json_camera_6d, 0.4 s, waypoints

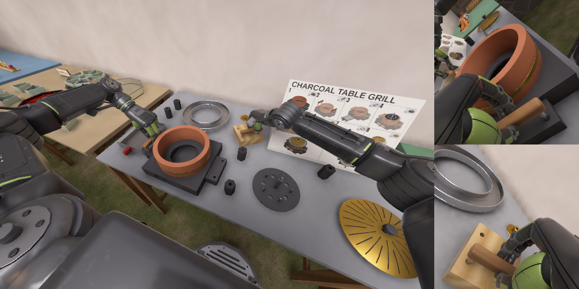R 158 -68 652, -5 53 85, -24 -83 50, 13, tips 15 32 124, 23 60 125, 7 60 125, -10 43 56, -22 42 51. L -273 -29 609, 14 71 69, -90 -20 39, 12, tips 16 -34 124, 25 -61 125, 8 -61 124, -10 -43 56, -22 -42 51. Base. Head 23 48. Camera 519, 0 -67 -75
{"right": {"position": [0.158, -0.068, 0.652], "rotation": [-0.969, 0.178, -0.173, -0.242, -0.831, 0.502], "gripper": 0.013, "thumb": [0.015, 0.032, 0.124], "index": [0.023, 0.060, 0.125], "middle": [0.007, 0.060, 0.125], "ring": [-0.010, 0.043, 0.056], "little": [-0.022, 0.042, 0.051]}, "left": {"position": [-0.273, -0.029, 0.609], "rotation": [-0.410, 0.677, -0.611, -0.901, -0.198, 0.385], "gripper": 0.012, "thumb": [0.016, -0.034, 0.124], "index": [0.025, -0.061, 0.125], "middle": [0.008, -0.061, 0.124], "ring": [-0.010, -0.043, 0.056], "little": [-0.022, -0.042, 0.051]}, "base": [0.000, 0.000, 0.000], "head": [0.397, 0.839]}

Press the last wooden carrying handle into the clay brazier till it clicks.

{"right": {"position": [0.158, -0.080, 0.638], "rotation": [-0.969, 0.177, -0.173, -0.241, -0.831, 0.501], "gripper": 0.000, "thumb": [0.017, 0.050, 0.118], "index": [0.022, 0.051, 0.122], "middle": [0.006, 0.052, 0.122], "ring": [-0.011, 0.043, 0.056], "little": [-0.022, 0.042, 0.051]}, "left": {"position": [-0.275, -0.030, 0.608], "rotation": [-0.411, 0.677, -0.610, -0.900, -0.198, 0.388], "gripper": 0.000, "thumb": [0.016, -0.035, 0.124], "index": [0.025, -0.060, 0.125], "middle": [0.008, -0.060, 0.124], "ring": [-0.010, -0.043, 0.056], "little": [-0.021, -0.042, 0.051]}, "base": [0.000, 0.000, 0.000], "head": [0.395, 0.839]}
